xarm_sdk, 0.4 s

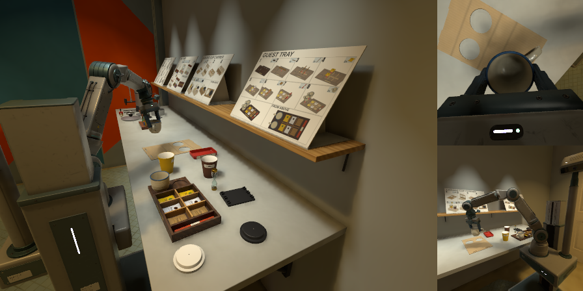R 488 -345 923, -22 -18 -96, -63 77 0, 76. Base. Camera -744 -148 1264, 83 -42 -37, -45 -89 2
arm.set_servo_cartesian([488.4, -345.1, 922.8, 180.0, -16.5, -140.6])
arm.set_gripper_position(588)
base.move(0.0, 0.0, 0.0)

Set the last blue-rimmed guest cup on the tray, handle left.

arm.set_servo_cartesian([383.6, -369.9, 944.0, 179.8, -16.8, -167.3])
arm.set_gripper_position(511)
base.move(0.1, 0.0, 0.0)
